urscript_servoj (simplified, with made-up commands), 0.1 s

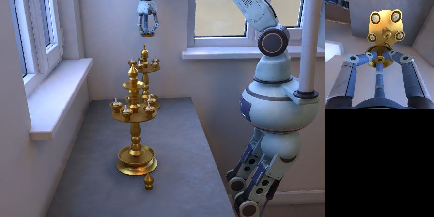R joints 27 29 70 2 77 -7, 512 -253 370, -1 -1 -100, 94 -34 -1, 18, tips 0 -15 145, 14 8 145, -17 9 146. Torso joints 308. Base. Camera 525 1345 648, -5 -92 -39, -100 5 -1
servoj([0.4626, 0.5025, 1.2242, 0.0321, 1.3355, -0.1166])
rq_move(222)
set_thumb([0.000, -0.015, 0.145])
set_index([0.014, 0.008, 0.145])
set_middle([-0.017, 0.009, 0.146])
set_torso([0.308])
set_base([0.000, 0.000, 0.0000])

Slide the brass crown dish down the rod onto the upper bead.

servoj([0.4508, 0.5235, 1.1973, 0.0342, 1.3349, -0.0952])
rq_move(248)
set_thumb([0.000, -0.006, 0.141])
set_index([0.002, 0.001, 0.138])
set_middle([-0.004, 0.001, 0.139])
